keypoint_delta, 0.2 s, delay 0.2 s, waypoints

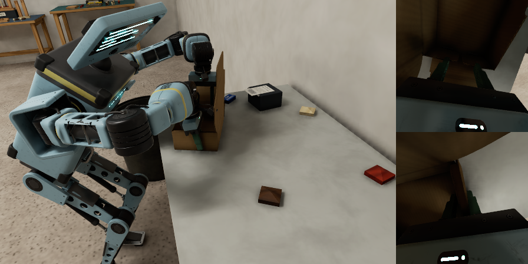R -29 573 876, 20 98 -2, -17 1 -99, 25. L -10 510 1112, -2 100 0, -99 -2 15, 58. Base. Camera 1396, -3 51 86, 100 7 0

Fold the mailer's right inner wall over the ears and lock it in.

R500500499499500481504499511 L498507500497501500506501499 B500500500
